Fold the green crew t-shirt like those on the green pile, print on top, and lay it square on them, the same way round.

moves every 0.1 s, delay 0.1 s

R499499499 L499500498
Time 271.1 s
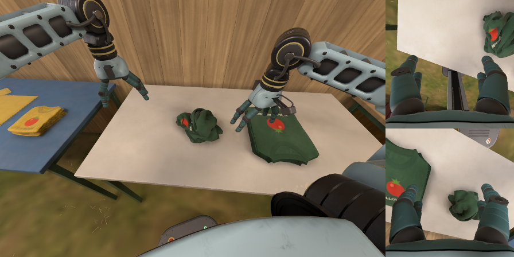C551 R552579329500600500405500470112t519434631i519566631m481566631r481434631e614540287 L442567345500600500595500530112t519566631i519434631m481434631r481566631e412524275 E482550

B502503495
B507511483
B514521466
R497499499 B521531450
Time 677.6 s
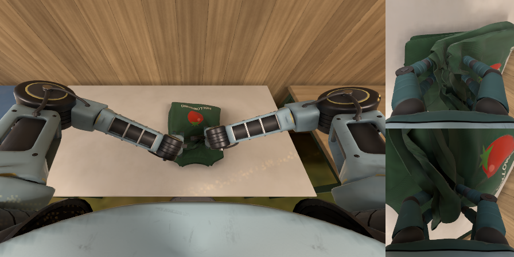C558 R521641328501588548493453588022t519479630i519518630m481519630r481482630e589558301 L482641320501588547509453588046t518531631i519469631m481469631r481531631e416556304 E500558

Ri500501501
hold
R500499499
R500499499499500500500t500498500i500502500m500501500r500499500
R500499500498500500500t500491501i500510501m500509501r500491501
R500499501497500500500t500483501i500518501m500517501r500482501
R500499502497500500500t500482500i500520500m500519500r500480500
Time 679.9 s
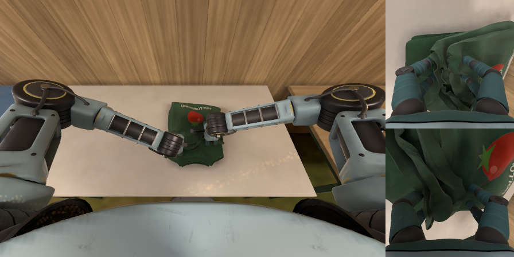C558 R520640332500594533495467594066t519459631i519541631m481541631r481459631e588556301 L482641320500591542509458590046t518531631i519469631m481469631r481531631e415555304 E500558

R497504500492501501500 L500501498493500500500
R498506498492501501500 L500501496494500500500
R498506496492501501500 L500501495494500499500
R499504492494501500500 L500501493495499499500
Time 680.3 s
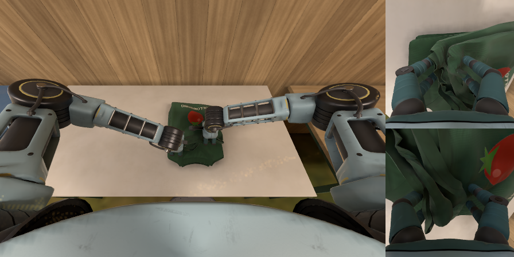C558 R519642332500597524496476597066t519459631i519541631m481541631r481459631e586556302 L482642320500594534508466594046t518531631i519469631m481469631r481531631e415555303 E500558

R499500487497501500500 L500500491
R500498483 L499499489497499500500
R501497481501501500500 L500499488498499500500e501497501
R501498481 L500499487498498500500e501497501
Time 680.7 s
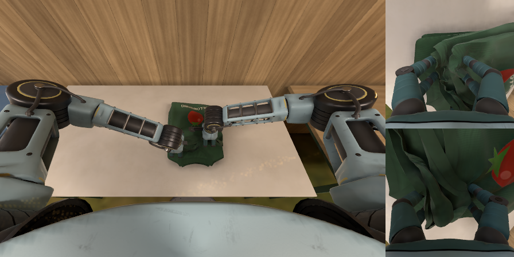C558 R519642328500598519498481598066t519459631i519541631m481541631r481459631e587557302 L482642317500596529507471595046t518531631i519469631m481469631r481531631e414555303 E500558

R501498481 L500499487498498500500e500500500
R501498481501501500500 L499499488498498500500e498502499
R501498481 L499499488497499500500e498502499
R501499482500501500500 L499500488497499499500e499501499
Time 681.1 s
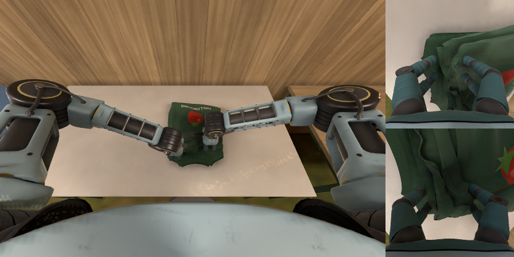C558 R519642323500598520498480598066t519459631i519541631m481541631r481459631e588557301 L482642313500596527505473596046t518531631i519469631m481469631r481531631e414555303 E500558

R501499482 L500500488497499499500
R501500482 L500501488496498500500
R502501482499501500500 L500501488496498500500
R502501483 L500501488496499500500
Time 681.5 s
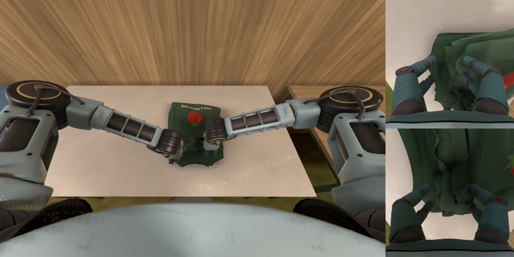C558 R519642317500598520499480598066t519459631i519541631m481541631r481459631e589558301 L482642310500597524504476597046t518531631i519469631m481469631r481531631e414555303 E500558

R502501482499501500500 L500501488496499500500
R502501482499501500500 L499501488496499500500
R501501482 L499501488497498500500
R501502482498501500500m500499500 L499501488497499499500
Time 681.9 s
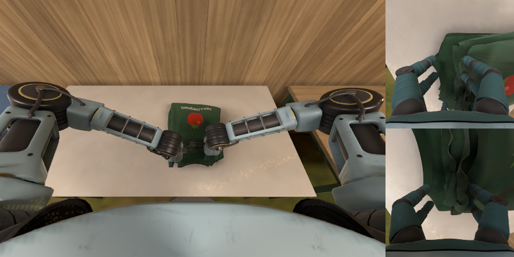C558 R520642311501598519500481598066t519459631i519541631m481542631r481459631e590558300 L482643306500598519502481598046t518531631i519469631m481469631r481531631e414556303 E500558

R501502481497500500500 L500501488497499500500
R502502481496500500500 L500501488497500500500
R502501481496500500500 L500501488497500500500
R502501481496500500500 L500501488497500500500
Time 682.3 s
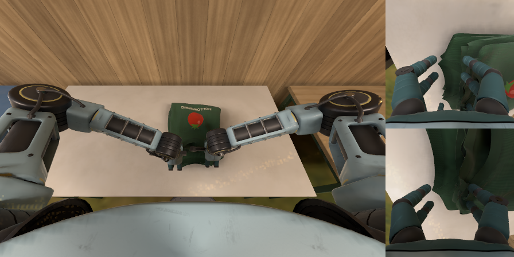C558 R520643306501599517501483599066t519459631i519541631m481542631r481459631e590559300 L482643302500599516501484599046t518531631i519469631m481469631r481531631e413557302 E500558

R501502481496500500500 L500501488497500500500
R501502480496500500500 L499501489497500500500
R501502481496500500500 L499501489497500500500
R501501487
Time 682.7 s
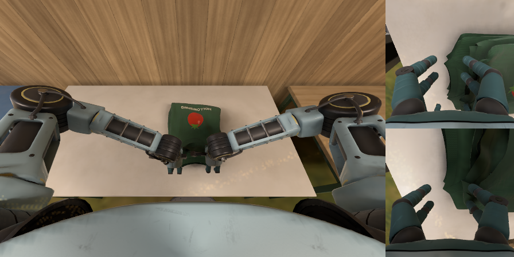C558 R521644299500599512501488599066t519459631i519541631m481541631r481459631e591560299 L482644298500599512501488599046t518531631i519469631m481469631r481531631e413558302 E500558

L500500495
hold
R500500499
L500500499
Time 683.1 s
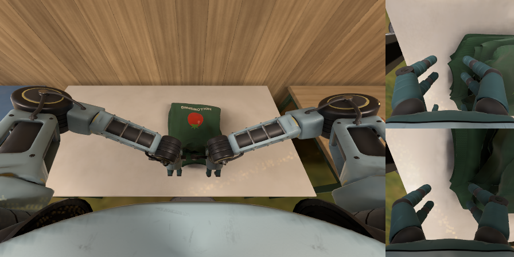C558 R521644296500600510501490600066t519459631i519541631m481541631r481459631e591561299 L481644296500599510501490599046t518531631i519469631m481469631r481531631e413558302 E500558

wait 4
R505492498499500500500 L495493498498500500500
R510485497498500500500 L491486497497500500500
R513479496497500501500 L487480497496500499500e482484493
R515478496496500501500 L485478497496500499500e480483491
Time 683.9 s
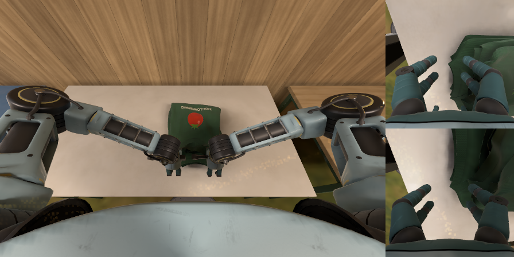C558 R522642296500600509501491600066t519459631i519541631m481541631r481459631e593560298 L480642296500600509501491600046t518531631i519469631m481469631r481531631e411557301 E500558

R519478500496500500500 L480478500496500500500e476482488
R525480503496500500500 L475479504e473484484
R529480506 L472480506497500501500e470484481
R531480507497500500500 L471480507497500500500e470485478
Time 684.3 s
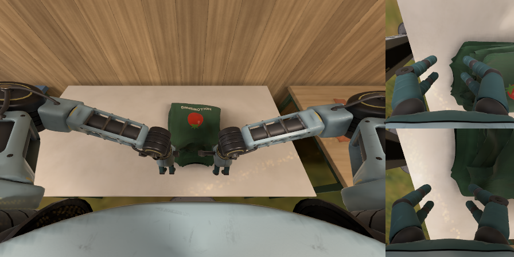C558 R528635296500600505501495600066t519459631i519541631m481541631r481459631e601555294 L474635296500600505501495600046t518531631i519469631m481469631r481531631e403551298 E500558

R531480506497500499500 L470480507496500500500
R529481506497500499500 L472481506
R520487504 L480487504
R511493502 L489493502
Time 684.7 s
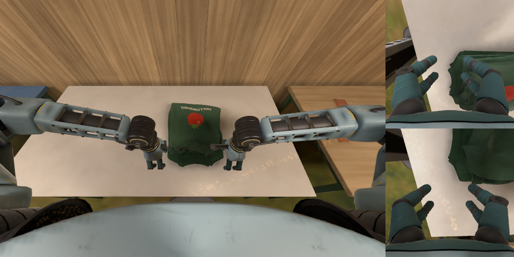C558 R539629298499600501501499600066t519459631i519541631m481541631r481459631e611550285 L464629299501600501501499600046t518531631i519469631m481469631r481531631e393547290 E500558

hold
hold
hold
hold
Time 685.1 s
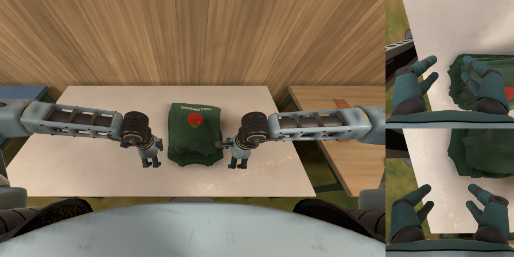C558 R542627299500600500501500600066t519459631i519541631m481541631r481459631e613549282 L461627300501600500501500600046t518531631i519469631m481469631r481531631e390546287 E500558

R492501511t500505500i500490500m500495500r500505500 L508501512
R484502524 L515503526
R477504534t500505500i500495500m500495500r500505500 L521504538499500500500
R475505537t500505500i500496500m500495500r500505500e472499528 L523505542
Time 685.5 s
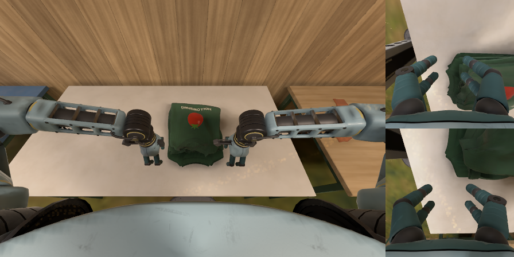C558 R540627302500600501501499600057t519462631i519535631m481538631r481462631e610549286 L463627303500600500501500600046t518531631i519469631m481469631r481531631e393546290 E500558

R475505537t500505500m500495500r500505500 L523504542500499500500e530501523
R476505536500500500500t500501500i500499500m500499500r500501500 L523505539e531502522
R477508533t500507499i500487497m500488498r500512498 L522509536
R478513531t500502500i500499500m500498500r500503500 L521514534501500500500
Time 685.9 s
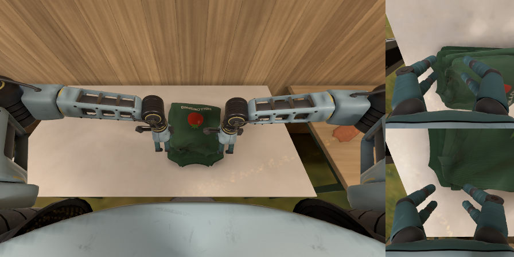C558 R531629314501600500501500600049t519467631i519532631m481534631r481466631e601549294 L471629317500600499500501600046t518531631i519469631m481469631r481531631e403546297 E500558

R479518529t500508499i500489498m500488498r500512498 L519519533
R481520528t500499501i500505501m500503501r500497501 L518520532
R487520520m500503501 L513519523
R493519511 L507519512
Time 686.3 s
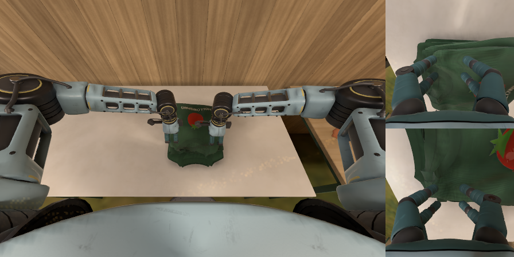C558 R524635325501600499501501600036t519472630i519525630m481526630r481474630e591552300 L478635329499600499500501600046t518531631i519469631m481469631r481531631e413551303 E500558

R499518503 L501518504
R500517500r500499500 L500517501
R500514500 L500514500
R500511500 L500511500
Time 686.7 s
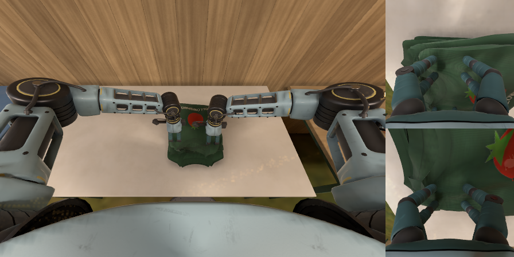C558 R523641328500600499501501600045t519469631i519531631m481531631r481469631e587556301 L480641332500600499500501600046t518531631i519469631m481469631r481531631e416555304 E500558

R500509500 L499508499
R500508500 L499507499
R500507499 L500507499
R500507498 L500507499
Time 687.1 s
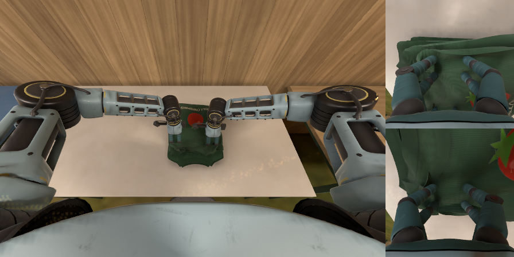C558 R522645328500600500501500600045t519469631i519531631m481531631r481469631e587558302 L480645332500600500500500600046t518531631i519469631m481469631r481531631e417556304 E500558

Rr500499500
L500504499
hold
Rt500499500 Lt501499500
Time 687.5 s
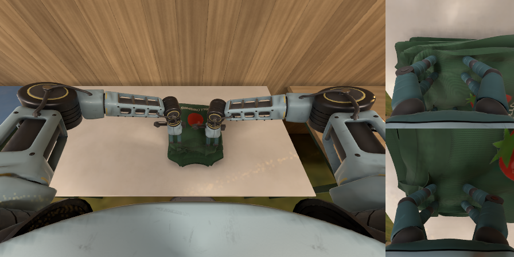C558 R522646329500600500501500600045t519470631i519531631m481531631r481470631e586558302 L480646333500600500500500600046t518531631i519469631m481469631r481531631e417557305 E500558

hold
Rr500498501 Lr500499501
hold
Lm500501501
Rr500498501 Li500501501
Rt500499500
Rr500497501
Rt500499500 Lt499500500m500501500
Rt500499500
hold
Rt500499499m500500499
hold
R500501499r500497501 L500500499
R500497499 L500497499
R500496498 L500496498
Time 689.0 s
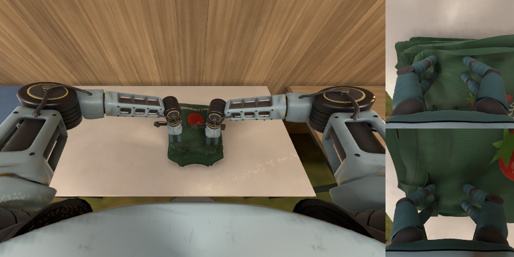C558 R522645329500600500501500600046t519469630i519531631m481531630r481469631e586558302 L480646333500600500500500600045t518531631i519470632m481469631r481531631e417557305 E500558

R500497497t500500501m500501501 L500497497t501500500i500500499m500501499
R501498495 L499498494r500500499
R501499494m500500501r500498500 L499499491
R501499494 L500499490m500499500
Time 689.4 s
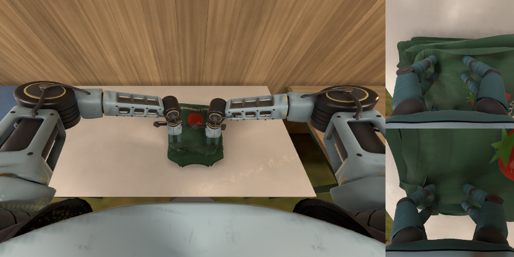C558 R523644328500600500501500600046t519469631i519531631m481532631r481468632e587558301 L480645331500600500500500600044t519531631i519470631m481471631r481531631e417556304 E500558

R501500494 L500500490
R501500494r500499500 L500500490t500499500
R501500494 L500500490
L500500492
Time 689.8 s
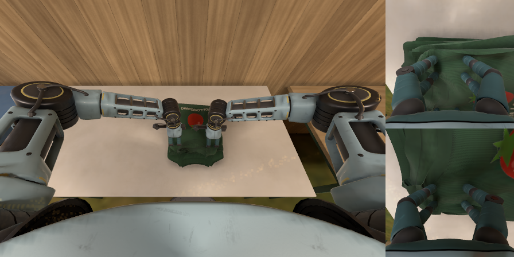C558 R523644326500600500501500600046t519469631i519531631m481531631r481468632e588557301 L480645328500600500500500600044t519531631i519471631m481470631r481531631e416556303 E500558

R501500497r500500499 Li500498501
L500500497t499500500
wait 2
Rr500500501
hold
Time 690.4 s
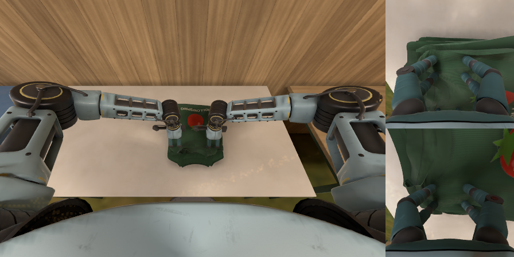C558 R523644326500600500501500600046t519469631i519531631m481531631r481468631e588557301 L480645327500600500500500600045t518530631i519470631m481470631r481531631e415556303 E500558

hold
Rr500501500
hold
Li500498500
hold
hold
Ri500500499 Lt501500501
Li500499500r500500501
hold
Ri500499500
Ri500500501
Lt500500499
Lr500499499
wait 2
R500500498i500499500 L500500497
R501500496 L500500494
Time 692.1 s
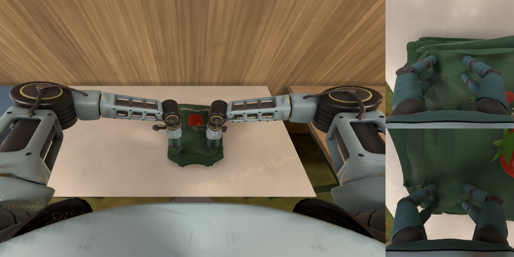C558 R523644326500600500501500600046t519469631i519531631m481531631r481469631e588557301 L480645327500600500500500600046t519531631i519469631m481470631r481531631e415556303 E500558

R501500494 L500500491
R501500493r500499500 L500500490t499499500i500499500e501497501
R501500492 L500500489i500499500
R501500492 L500500490i500500499
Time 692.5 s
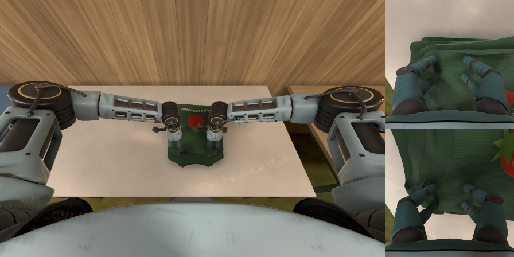C558 R523644324500600500501500600046t519469631i519531631m481531631r481469631e589557301 L480645325500600500500500600045t519531631i519469631m481470631r481531631e415556303 E500558

R502500493 L500500490i500499500r500499501
R501501493 L500500490i500499500
R501501493 L500500490
R501500493 L500500489
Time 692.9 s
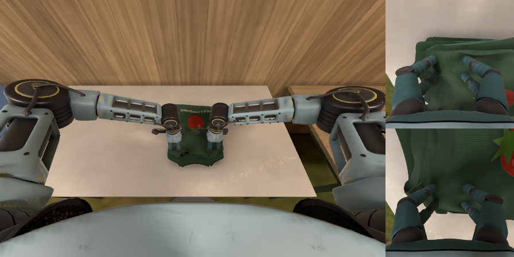C558 R524644322500600500501500600046t519469631i519531631m481531631r481469631e590557300 L480644322500600500500500600045t518531631i519469631m481470631r481531631e414555303 E500558

R501500493 L499500490t501499500i500500501
R501500493 L500500490
R501500494i500499499m500499499 L500500492i500501500r500499499
hold
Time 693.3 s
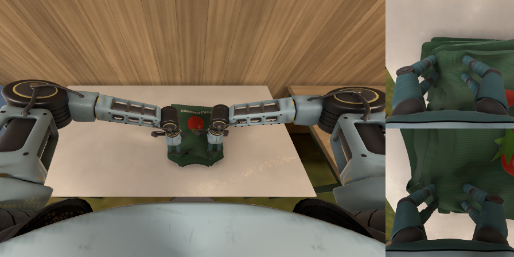C558 R524644320500600500501500600046t519469631i519531631m481531631r481469631e590557300 L480644319500600500500500600045t519530631i519469632m481470631r481531632e414555303 E500558

hold
Rm500499500
Lt500501500
hold
hold
hold
Ri500500501 Lt499500500
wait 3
Rm500500501
hold
Ri500501500 Lr500500501
hold
Lt501500500
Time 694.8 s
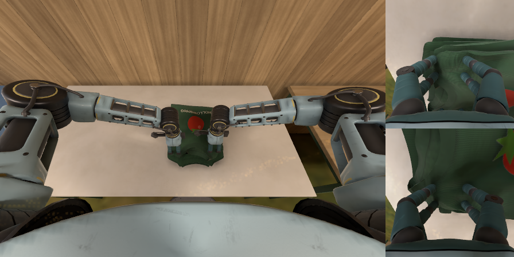C558 R524644320500600500501500600046t519469631i519531631m481531632r481469631e591557300 L480644318500600500500500600045t518531631i519470631m481470631r481531631e413555303 E500558

hold
Rm500499499
L500501499
L500503498
R500500498 L499503497r500500499
L499502495t500499500
R500500497 L499501493r500499499
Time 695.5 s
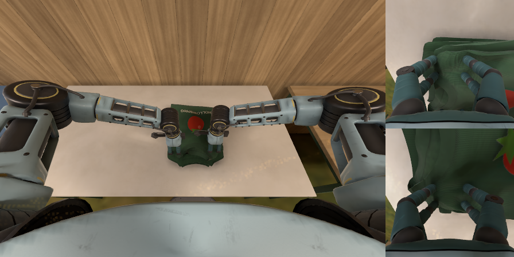C558 R524644320500600500501500600046t519469631i519531631m481531631r481469631e591557300 L480645318500600500500500600045t519531631i519470631m481470631r481531631e413555303 E500558

L499501492
R500500497i500499499 L499500491
R500500497 L499500491r500497500
R500500497 L499500491t499499500
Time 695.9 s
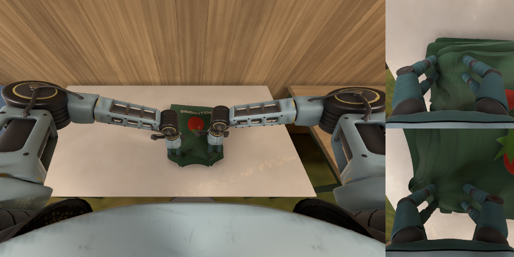C558 R524644319500600500501500600046t519469631i519531631m481531631r481469631e591557299 L479645316500600500500500600044t519531631i519470631m481470631r481532631e413555302 E500558

R500500497 L499500492r500496500
hold
Ri500500501 Lr500496500
hold
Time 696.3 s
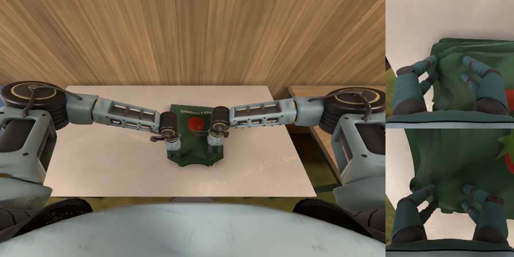C558 R524644319500600500501500600046t519469631i519531630m481531631r481469631e591557299 L479645314500600500500500600044t518530631i519470631m481470631r481531631e412555302 E500558

Rm500499501 L500501498
hold
Lt501500500
R500498498t500489500i500512500m500511500r500489500 L500498498t501511500i500489500m500489500r500509500
R500493498t500478500i500526499m500526499r500478500 L500493498t501527499i500477500m500477500r500525500
R500488498i500529498m500529498 L499489498t500529498r500528499
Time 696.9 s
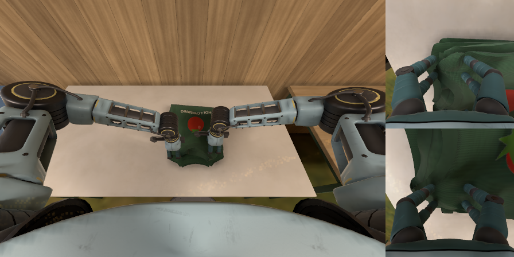C558 R524644318500600500501500600056t519463631i519535632m481535632r481464631e591557300 L479645313500600500500500600054t519536631i519466631m481465631r481534631e412555302 E500558

R500485498i500521498m500518499 L499486498t500524497r500526498
R504483495i500505499m500504499 L496483496t500504500r500511499
R512478491i500497501m500497500 L490477493t500495501r500499500
R519473486i500495501 L484471490t500492502r500494501
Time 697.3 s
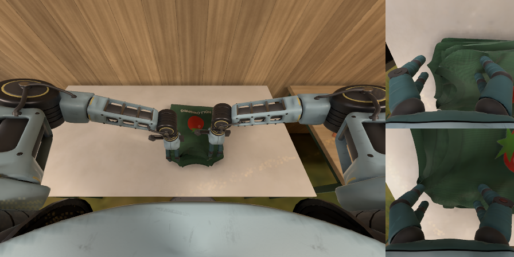C558 R525639317500600500501500600094t519447631i519558630m481556631r481448631e592555299 L479640313500600500500500600096t519560630i519448631m481448631r481560630e411553302 E500558

R524470483e528482483 L480468487
R528472482500500500500i500498500e530483479 L476470486
R532477481m500499500e532486475 L471476486t500499500r500498500
R536482481e534490470 L466481487
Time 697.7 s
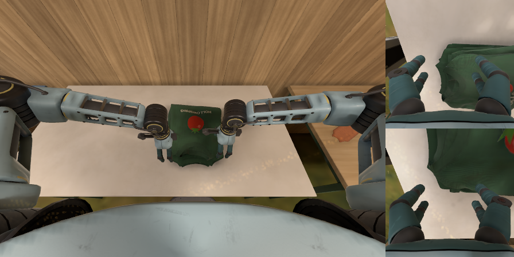C558 R533630313500600500501500600090t519447631i519554631m481554631r481447631e601550294 L472630309500600500500500600090t519554631i519447631m481447631r481554631e403548297 E500558

R538485480 L463484487
R539485480 L463485486
R539485480 L463485486
R539485480 L463485486
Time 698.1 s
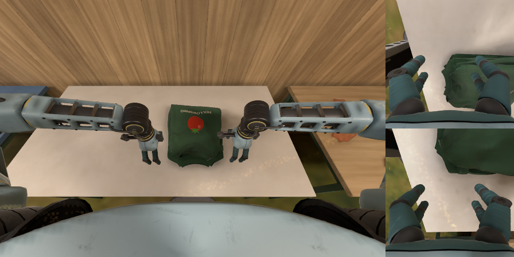C558 R546625307499600501501499600090t519447631i519553631m481553631r481447631e613547282 L460625305500600500500500600090t519553631i519447631m481447631r481553631e391545288 E500558

R539486480 L462485486
R533488483 L468488488
R521492488 L480492492
L491497496
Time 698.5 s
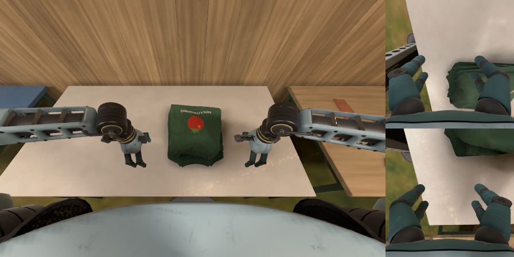C558 R558620301499600501501499600090t519447631i519553631m481553631r481447631e622547266 L448620301500600500500500600090t519553631i519447631m481447631r481553631e381545274 E500558

hold
hold
R500500500500500500500
hold
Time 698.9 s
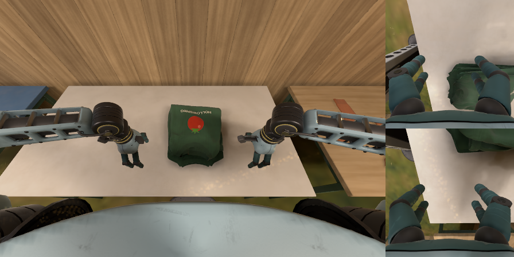C558 R559620300500600500501500600090t519447631i519553631m481553631r481447631e624547263 L447620301500600500500500600090t519553631i519447631m481447631r481553631e379545271 E500558

hold
hold
hold
hold
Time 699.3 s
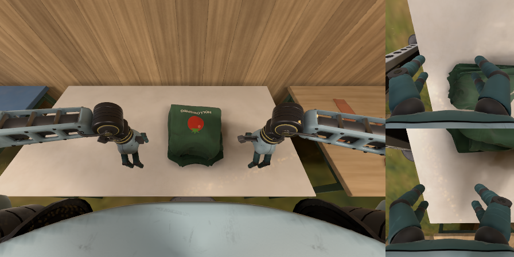C558 R559620300500600500501500600090t519447631i519553631m481553631r481447631e624547263 L447620301500600500500500600090t519553631i519447631m481447631r481553631e379545271 E500558

hold
hold
hold
hold
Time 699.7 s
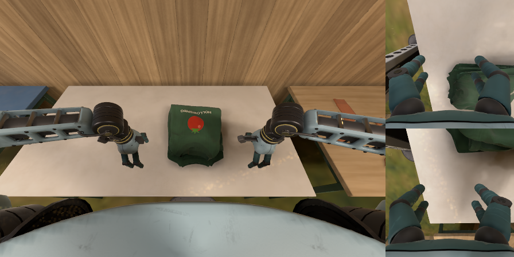C558 R559620300500600500501500600090t519447631i519553631m481553631r481447631e624547263 L447620301500600500500500600090t519553631i519447631m481447631r481553631e379545271 E500558

hold
hold
hold
hold
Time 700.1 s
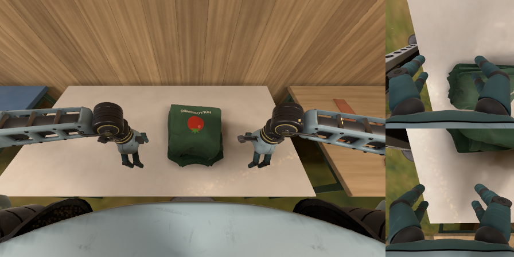C558 R559620300500600500501500600090t519447631i519553631m481553631r481447631e624547263 L447620301500600500500500600090t519553631i519447631m481447631r481553631e379545271 E500558

done
